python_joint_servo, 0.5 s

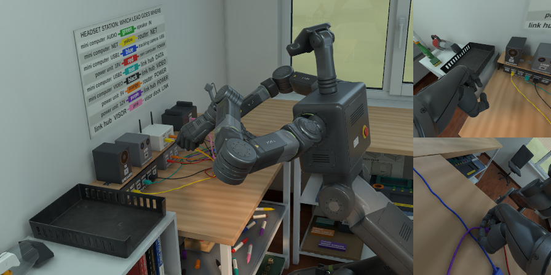R joints 101 26 -117 84 -65 95 37, 433 -190 -2, 2 -6 -100, -95 -30 0, 0, tips 17 37 107, 19 52 109, 7 44 70, -10 40 63, -21 39 57. L joints 139 81 -102 140 -108 100 -61, 400 336 268, 35 -22 -91, -53 -85 0, 7, tips 17 -31 107, 18 -62 108, 6 -43 74, -10 -40 66, -22 -39 60. Torso joints 190. Base. Camera -467 1540 907, 51 -77 -38, -84 -53 -6
right.servo_j([1.762, 0.453, -2.047, 1.470, -1.137, 1.665, 0.640])
right.gripper.move(0.000)
right.move_thumb(0.017, 0.037, 0.107)
right.move_index(0.019, 0.052, 0.109)
right.move_middle(0.007, 0.044, 0.070)
right.move_ring(-0.010, 0.040, 0.063)
right.move_little(-0.021, 0.039, 0.057)
left.servo_j([2.428, 1.418, -1.772, 2.449, -1.886, 1.750, -1.071])
left.gripper.move(0.007)
left.move_thumb(0.017, -0.031, 0.107)
left.move_index(0.018, -0.062, 0.108)
left.move_middle(0.006, -0.043, 0.074)
left.move_ring(-0.010, -0.040, 0.066)
left.move_little(-0.022, -0.039, 0.060)
torso.move(0.190)
base.move(0.000, 0.000, 0.000)

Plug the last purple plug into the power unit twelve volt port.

right.servo_j([1.758, 0.452, -2.049, 1.468, -1.139, 1.663, 0.639])
right.gripper.move(0.008)
right.move_thumb(0.018, 0.031, 0.106)
right.move_index(0.018, 0.063, 0.108)
right.move_middle(0.006, 0.044, 0.074)
right.move_ring(-0.010, 0.040, 0.065)
right.move_little(-0.021, 0.039, 0.059)
left.gripper.move(0.006)
left.move_index(0.017, -0.063, 0.107)
left.move_middle(0.006, -0.044, 0.074)
left.move_ring(-0.010, -0.040, 0.067)
